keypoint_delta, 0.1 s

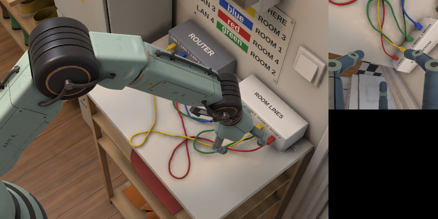R 184 1008 633, 27 94 21, 75 -34 57, 90, tips 0 -50 147, 47 27 147, -47 27 147. Base. Camera 1149, 0 82 58, 100 0 0

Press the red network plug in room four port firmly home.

R464476485499505500512489510t500493499i503502500m497502500
